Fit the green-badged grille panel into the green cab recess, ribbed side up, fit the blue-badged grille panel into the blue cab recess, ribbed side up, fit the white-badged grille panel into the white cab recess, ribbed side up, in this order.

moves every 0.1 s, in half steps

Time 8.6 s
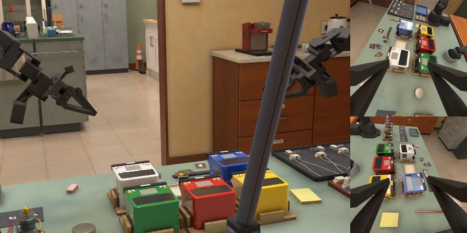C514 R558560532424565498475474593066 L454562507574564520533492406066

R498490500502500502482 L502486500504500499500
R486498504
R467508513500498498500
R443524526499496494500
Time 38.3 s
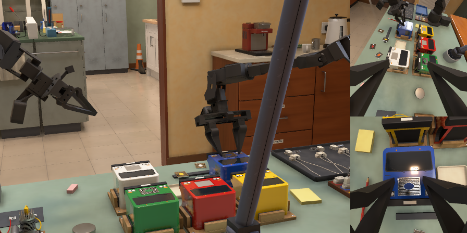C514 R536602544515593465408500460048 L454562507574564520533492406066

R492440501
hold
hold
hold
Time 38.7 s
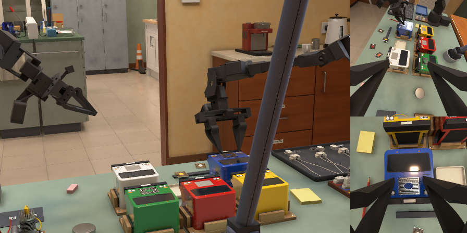C514 R536601544514593465408499460048 L454562507574564520533492406066

R491472509505502505460
R490488516502502502460
R492494517502502502461
hold
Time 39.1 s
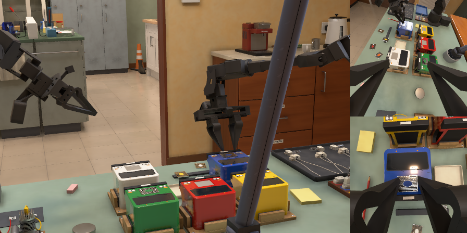C514 R535600545514593466408499461027 L454562507574564520533492406066

R499506508500500500500
R499508506
R499510504
R498510502
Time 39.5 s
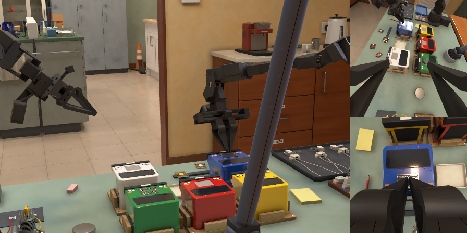C514 R535602545515593465408500461001 L454562507574564520533492406066

R495492497503500506500
R494474489505500509500
R494468485
R493470481
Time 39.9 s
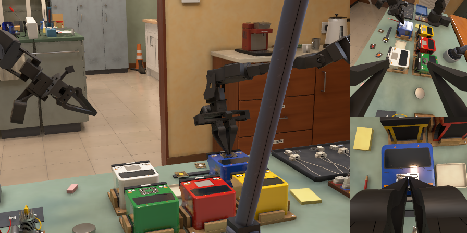C514 R535603545514593466408499461002 L454562507574564520533492406066

R492482483501500504500
R488492487500500502500
R486494488
R486490490
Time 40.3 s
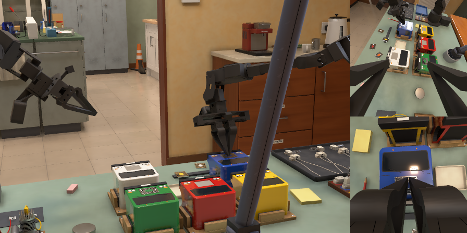C514 R534603543514593466408500461001 L454562507574564520533492406066

R490468497503500506500
R491448505503500508500
R495450519503500506500
R494458533500498502500
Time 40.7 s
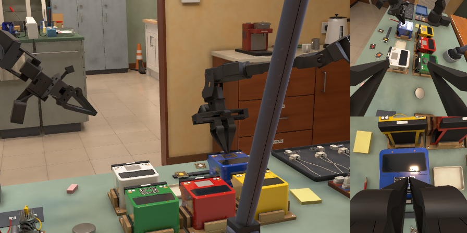C514 R534601543514593466408499461001 L454562507574564520533492406066

R494464543
R494472545
R494476541
R494478533
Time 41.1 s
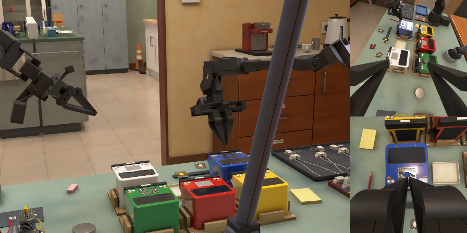C514 R533597548515593466408500460001 L454562507574564520533492406066

R495482523
R498484514
hold
hold
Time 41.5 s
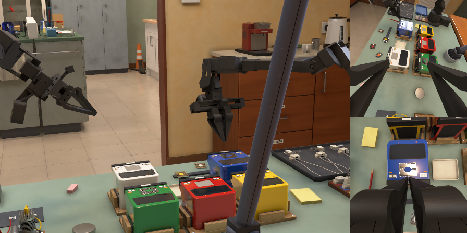C514 R533596551515593466408500460001 L454562507574564520533492406066

hold
R497456506505510507540
R495430511508522511540
R489428524512542514540
